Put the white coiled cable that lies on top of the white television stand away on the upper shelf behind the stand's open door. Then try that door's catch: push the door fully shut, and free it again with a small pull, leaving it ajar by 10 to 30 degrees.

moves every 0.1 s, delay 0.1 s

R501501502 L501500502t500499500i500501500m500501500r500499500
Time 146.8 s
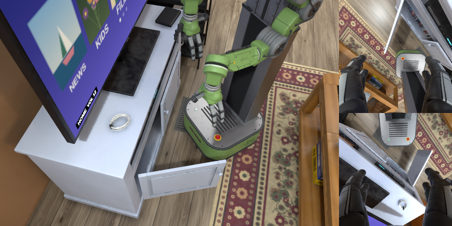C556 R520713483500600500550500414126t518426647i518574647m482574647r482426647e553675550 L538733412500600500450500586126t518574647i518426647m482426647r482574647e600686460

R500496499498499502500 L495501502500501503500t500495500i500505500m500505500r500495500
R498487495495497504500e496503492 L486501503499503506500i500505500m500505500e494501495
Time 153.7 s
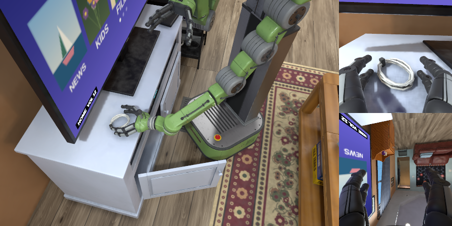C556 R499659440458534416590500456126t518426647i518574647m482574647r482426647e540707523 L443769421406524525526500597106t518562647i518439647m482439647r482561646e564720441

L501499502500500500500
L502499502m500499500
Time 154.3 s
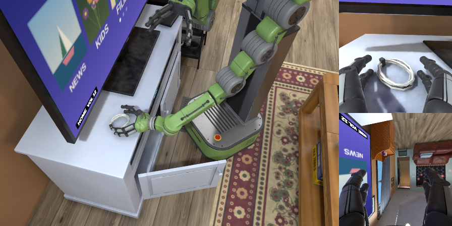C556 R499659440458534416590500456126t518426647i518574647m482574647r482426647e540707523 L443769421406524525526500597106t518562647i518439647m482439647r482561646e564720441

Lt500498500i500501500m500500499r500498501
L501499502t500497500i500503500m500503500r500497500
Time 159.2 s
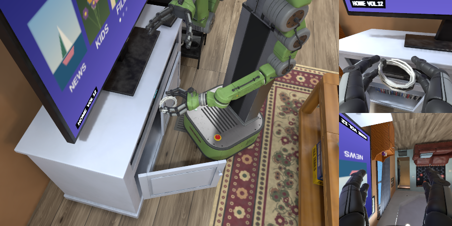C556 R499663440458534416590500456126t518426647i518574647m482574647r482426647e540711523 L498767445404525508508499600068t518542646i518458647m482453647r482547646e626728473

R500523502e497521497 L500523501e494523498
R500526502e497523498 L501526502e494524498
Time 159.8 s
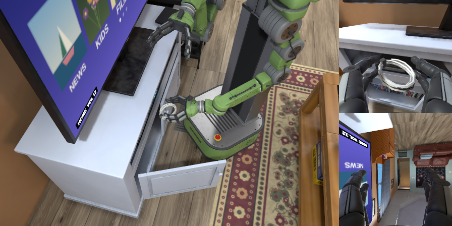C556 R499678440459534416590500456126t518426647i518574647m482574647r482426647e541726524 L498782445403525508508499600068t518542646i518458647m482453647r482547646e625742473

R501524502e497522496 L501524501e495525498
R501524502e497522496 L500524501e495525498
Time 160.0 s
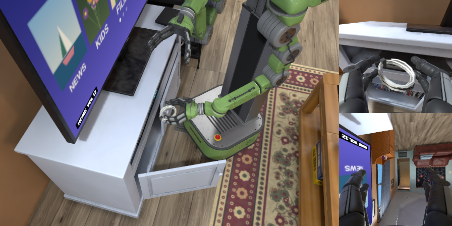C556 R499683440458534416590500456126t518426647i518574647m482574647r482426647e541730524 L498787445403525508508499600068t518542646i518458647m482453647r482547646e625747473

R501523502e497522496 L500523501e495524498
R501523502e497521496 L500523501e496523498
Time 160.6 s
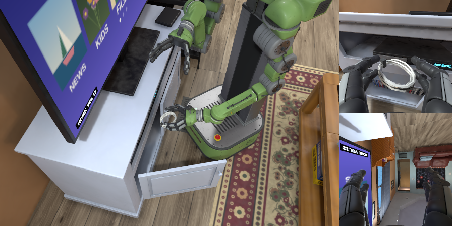C556 R499697440458534416590500456126t518426647i518574647m482574647r482426647e541745524 L498801445403525508508499600068t518542646i518458647m482453647r482547646e625761473

R500523502e497521496 L500523501e496523499
R500522501e497521496 L501522501e496523499
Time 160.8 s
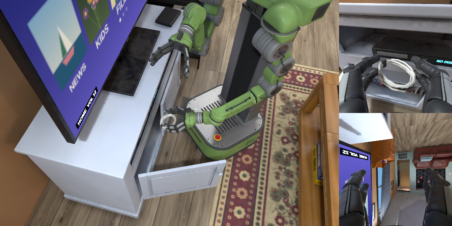C556 R499702440458534416590500456126t518426647i518574647m482574647r482426647e541750524 L498806445403525508508499600068t518542646i518458647m482453647r482547646e625766473

R501523501e497521497 L500523501e496523499
R501522502e497520496 L500522501e496523499
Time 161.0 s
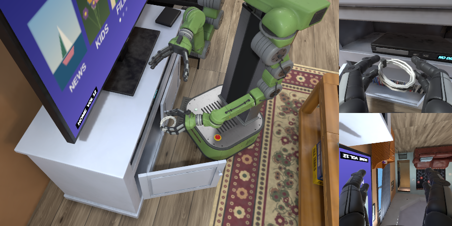C556 R499707440458534416590500456126t518426647i518574647m482574647r482426647e540755524 L498811445403525508508499600068t518542646i518458647m482453647r482547646e625771473

R501522502e497521497 L500522501e496523499
R501521502e497520496 L501521501e497523499
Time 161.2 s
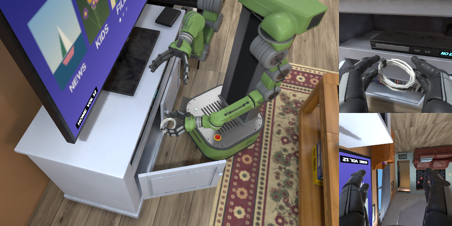C556 R499712440459534416590500456126t518426647i518574647m482574647r482426647e540759524 L498816445403525508508499600068t518542646i518458647m482453647r482547646e625776473

R501522501e497521496 L501522501e496523499
R501523501e497521497 L500523501e496523499
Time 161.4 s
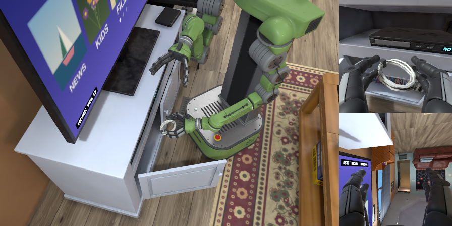C556 R499716440458534416590500456126t518426647i518574647m482574647r482426647e540764524 L498820445403525508508499600068t518542646i518458647m482453647r482547646e625780473

R501523501e497521497 L500524501e496523498
R500523502e497521497 L500523501e496523499
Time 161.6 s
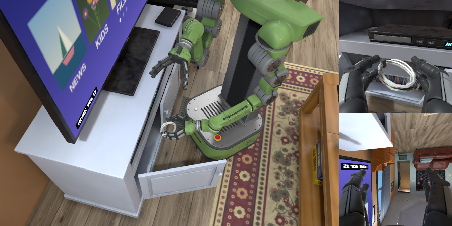C556 R499721440458534416590500456126t518426647i518574647m482574647r482426647e540769524 L498825445403525508508499600068t518542646i518458647m482453647r482547646e625785473

R500522502e497521497 L500522501e497523499
R501523501e497521497 L500522501e497523499
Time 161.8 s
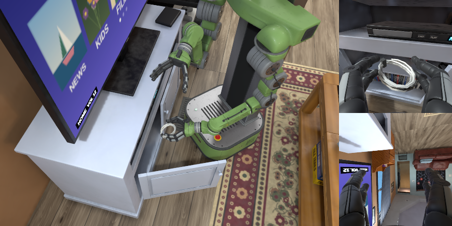C556 R499726440458534416590500456126t518426647i518574647m482574647r482426647e540774524 L498830445403525508508499600068t518542646i518458647m482453647r482547646e625790473

R501522501e497520496 L501522501e497523499
R501521501e497520496 L501522501e497523499
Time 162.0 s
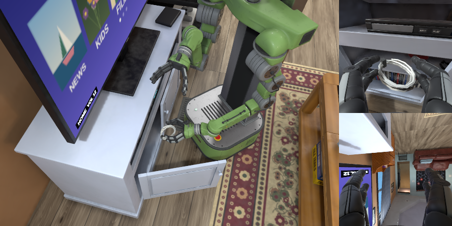C556 R499730440458534416590500456126t518426647i518574647m482574647r482426647e540778524 L498834445403525508508499600068t518542646i518458647m482453647r482547646e625795473

R501522502e497521497 L500523501e497523499
R501523502e497521497 L500523501e496523499
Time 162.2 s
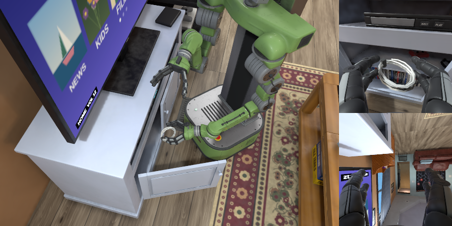C556 R499735440458534416590500456126t518426647i518574647m482574647r482426647e540783524 L498839445403525508508499600068t518542646i518458647m482453647r482547646e625799473

R500523501e497521497 L500522501e497523499
R500523501e497521497 L501522501e497523499
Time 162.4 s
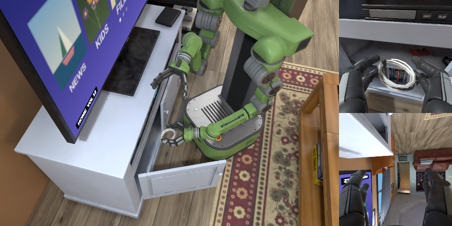C556 R499739440458534416590500456126t518426647i518574647m482574647r482426647e540788524 L498843445403525508508499600068t518542646i518458647m482453647r482547646e625804473

R501521501e497520496 L500521501e497523499
R501518501e496518495 L500519500e498522499
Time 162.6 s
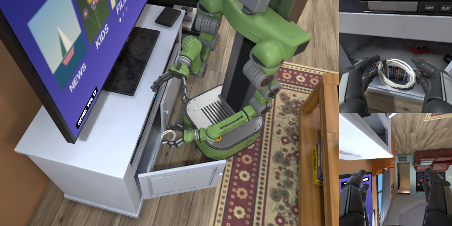C556 R499745440458534416590500456126t518426647i518574647m482574647r482426647e540792524 L498848445403525508508499600068t518542646i518458647m482453647r482547646e625809473

R501515501e496515494 L500515500e498520500
R500511502e496511495 L501511501e498514500
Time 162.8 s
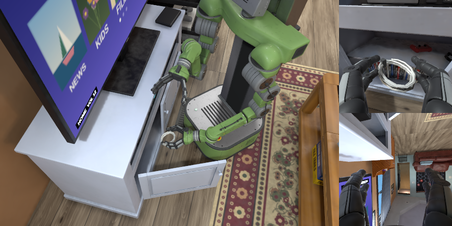C556 R499748440458534416590500456126t518426647i518574647m482574647r482426647e540797523 L498852445403525508508499600068t518542646i518458647m482453647r482547646e625813473

R501508501e497507497 L501508501e497508499
R501505501 Le497504499
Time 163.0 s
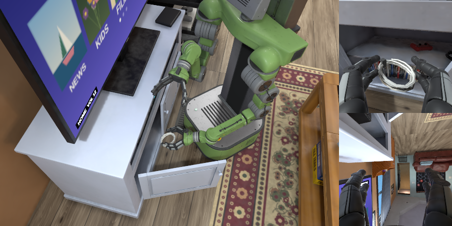C556 R499751440458534416590500456126t518426647i518574647m482574647r482426647e540799523 L498855445404525508508499600068t518542646i518458647m482453647r482547646e625817473

hold
hold
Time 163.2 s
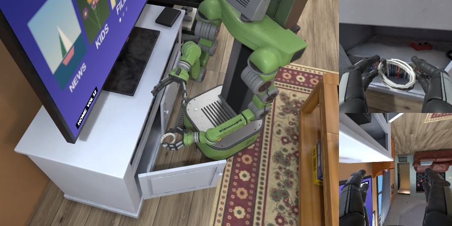C556 R499752440458534416590500456126t518426647i518574647m482574647r482426647e540800523 L498856445403525508508499600068t518542646i518458647m482453647r482547646e625817473

L489507502499500501500
L476514503
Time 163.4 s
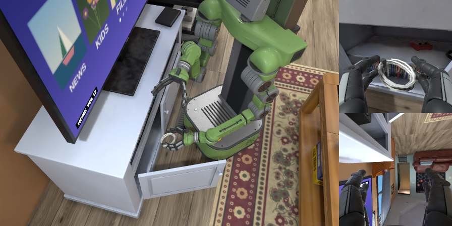C556 R499752440458534416590500456126t518426647i518574647m482574647r482426647e540800523 L498856445403525508508499600068t518542646i518458647m482453647r482547646e625817473

L467519503
L463522503
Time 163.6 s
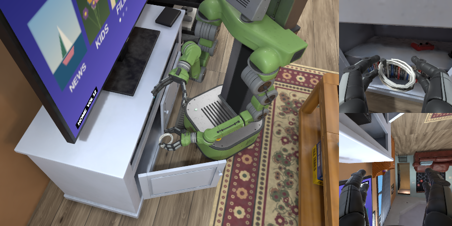C556 R499752440458534416590500456126t518426647i518574647m482574647r482426647e540800523 L493858445403524508508500600068t518542646i518458647m482453647r482547646e622819470

L460523504
L460522504
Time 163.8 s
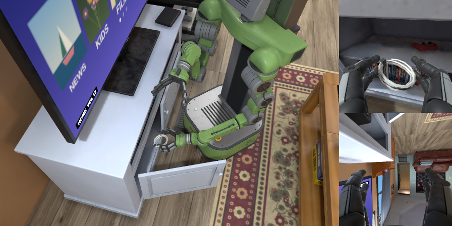C556 R499752440458534416590500456126t518426647i518574647m482574647r482426647e540800523 L485863446403524508508500600068t518542646i518458647m482453647r482547646e615821466

L461518504499500500500
L462515504
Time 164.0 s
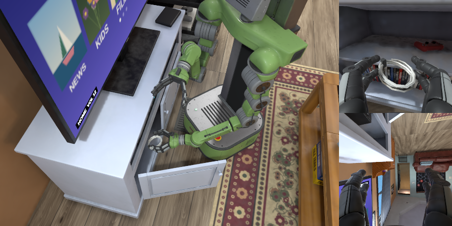C556 R499752440458534416590500456126t518426647i518574647m482574647r482426647e540800523 L478866446403523508508500600068t518542646i518458647m482453647r482547646e606823462

L462512504
L463509504
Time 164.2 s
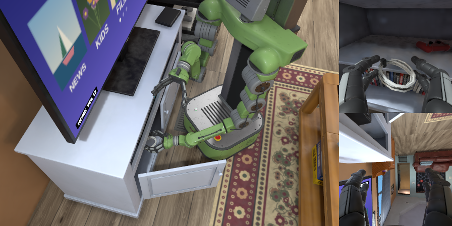C556 R499752440458534416590500456126t518426647i518574647m482574647r482426647e540800523 L468870447403523508508501600068t518542646i518458647m482453647r482547646e597824460

L465507504
L467507504
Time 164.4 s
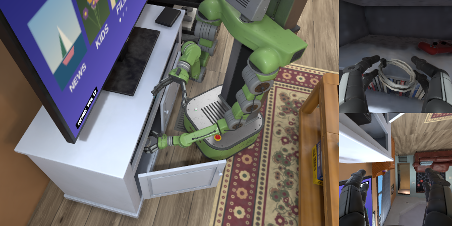C556 R499752440458534416590500456126t518426647i518574647m482574647r482426647e540800523 L460872448403523508508501600068t518542646i518458647m482453647r482547646e589823458

L470506503
L474505503
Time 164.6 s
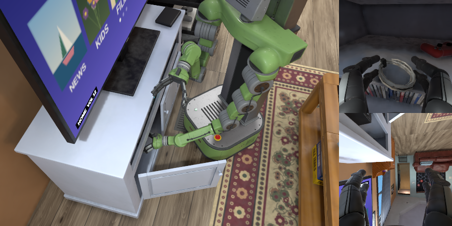C556 R499752440458534416590500456126t518426647i518574647m482574647r482426647e540800523 L453873449403523508508501600068t518542646i518458647m482453647r482547646e580822457

L480504503
L484503502
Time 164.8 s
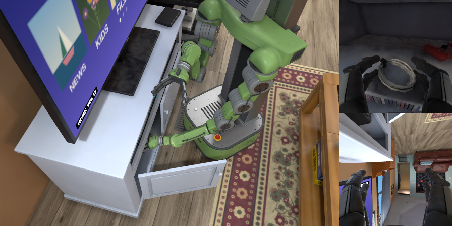C556 R499752440458534416590500456126t518426647i518574647m482574647r482426647e540800523 L447874449403523508508501600068t518542646i518458647m482453647r482547646e573820456

L489505502
L493505502t500505500i500496500m500540492r500460492
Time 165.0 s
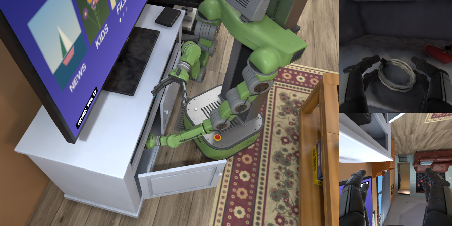C556 R499752440458534416590500456126t518426647i518574647m482574647r482426647e540800523 L443875449403523508508501600068t518542646i518458647m482453647r482547646e568818455

Lt500510500i500490500m500535495r500465495
Lt500515500i500485500m500529498r500471498
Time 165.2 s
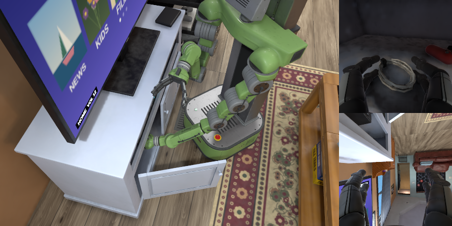C556 R499752440458534416590500456126t518426647i518574647m482574647r482426647e540800523 L441876450403523508508501600069t518543646i518457647m482453647r482547646e564816455

Lm500527499r500472499
L501501500m500525499r500474499
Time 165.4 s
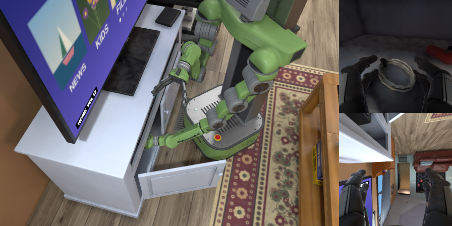C556 R499752440458534416590500456126t518426647i518574647m482574647r482426647e540800523 L441876450403523508508501600086t518551647i518449647m482453647r482547647e564816455

Lm500524499r500476499
Lm500522499r500478499
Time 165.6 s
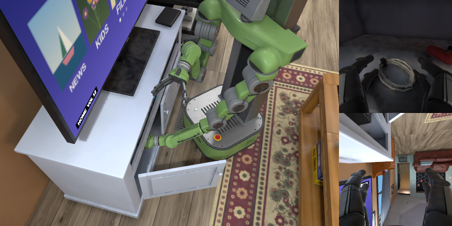C556 R499752440458534416590500456126t518426647i518574647m482574647r482426647e540800523 L441876450403523508508501600098t518557646i518443647m482452648r482547648e564816455

Lm500521499r500480499
Lm500519499r500482500
Lm500517499r500484500
Lm500515499r500486500
Lm500513499r500488500
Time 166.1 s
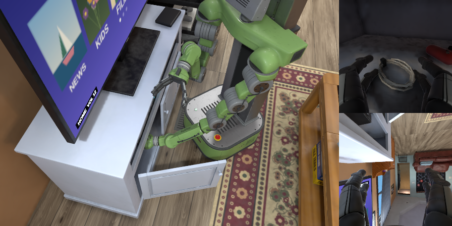C556 R499752440458534416590500456126t518426647i518574647m482574647r482426647e540800523 L441876450403523508508501600099t518558646i518443647m482452648r482548648e564816455

Lm500511499r500490500
Lm500510499r500492500
Lm500508500r500494500
Lm500506500r500495500
Lm500504500r500497500
Lm500503500r500499500
Lm500501500r500500499
Lm500499500r500502499
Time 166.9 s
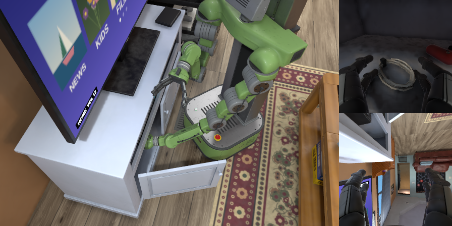C556 R499752440458534416590500456126t518426647i518574647m482574647r482426647e540800523 L441876450403523508508501600099t518558646i518443647m482451647r482549648e564816455

Lm500498500r500503499
Lm500497500r500504500
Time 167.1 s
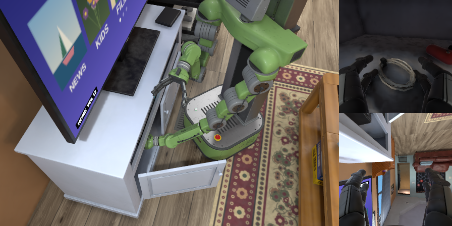C556 R499752440458534416590500456126t518426647i518574647m482574647r482426647e540800523 L441876450403523508508501600099t518557646i518443647m482451647r482550647e564816455

Lm500495500r500505500
Lm500494499r500506500
Lm500494499r500506499
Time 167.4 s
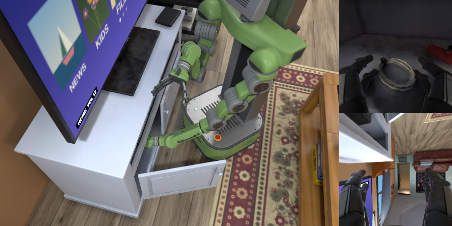C556 R499752440458534416590500456126t518426647i518574647m482574647r482426647e540800523 L441876450403524508508501600099t518557646i518443647m482449648r482552647e564816455

Lm500495499r500505499
Lm500496499r500504499
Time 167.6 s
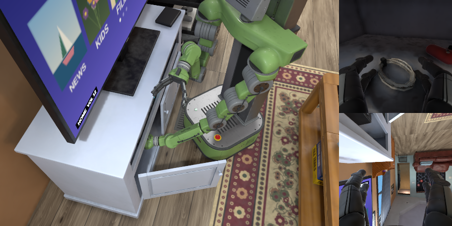C556 R499752440458534416590500456126t518426647i518574647m482574647r482426647e540800523 L441876450403524508508501600099t518557646i518443647m482445647r482555647e564816455

Lm500496500r500504500
Lm500497500r500503500
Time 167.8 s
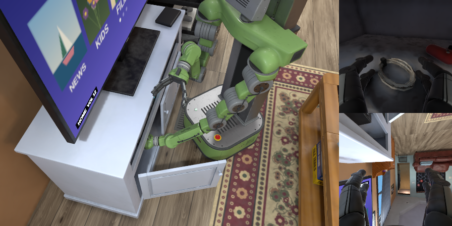C556 R499752440458534416590500456126t518426647i518574647m482574647r482426647e540800523 L441876450403524508508501600099t518557646i518443647m482442646r482557647e564816455

hold
hold
L512499500t500503500i500497500m500497500r500504500
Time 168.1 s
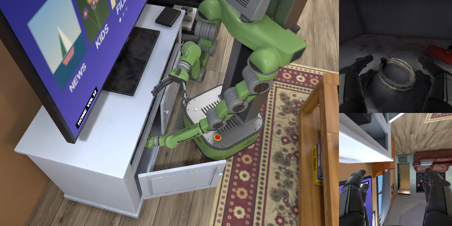C556 R499752440458534416590500456126t518426647i518574647m482574647r482426647e540800523 L441876450403524508508501600099t518558646i518443647m482441647r482559647e564816455

L524498499t500504500i500496500m500495499r500506499
L536496498500500500500m500497500r500503500
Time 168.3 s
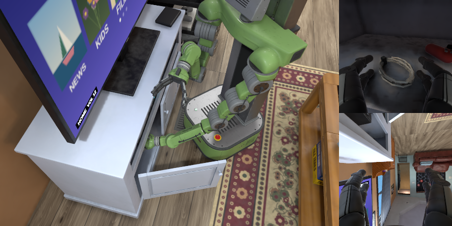C556 R499752440459534416590500456126t518426647i518574647m482574647r482426647e540800523 L444876449403524508508501600102t518559647i518441647m482440647r482561647e566817455

L543495497m500499500
L547494496500500500500m500501500r500499500
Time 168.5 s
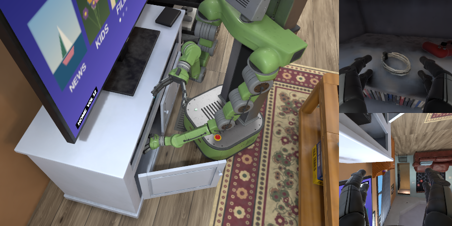C556 R499752440459534416590500456126t518426647i518574647m482574647r482426647e540800523 L452875449403524508508500600106t518561647i518439647m482437646r482563646e576821456

L547492496
L545489496m500501500r500499500
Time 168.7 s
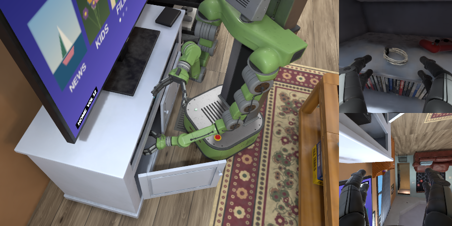C556 R499752440459534416590500456126t518426647i518574647m482574647r482426647e540800523 L462874448404525508508500600106t518561646i518439647m482438646r482562646e588823458

L542487497
L535488497
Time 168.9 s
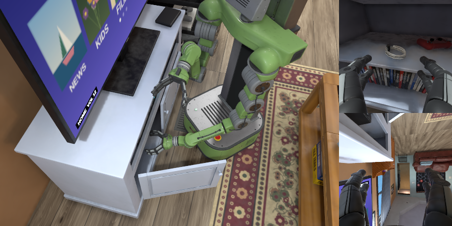C556 R499752440459534416590500456126t518426647i518574647m482574647r482426647e540800523 L472872447404525508508500600107t518562646i518439647m482439646r482562646e598824460

L526491498
L514494499
